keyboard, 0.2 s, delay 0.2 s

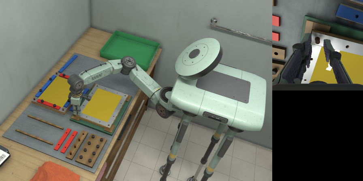R -229 1369 1106, 0 100 0, 10 0 100, 24. Base. Camera 1457, 7 72 69, 100 -10 0

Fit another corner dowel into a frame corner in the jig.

> d8 s48
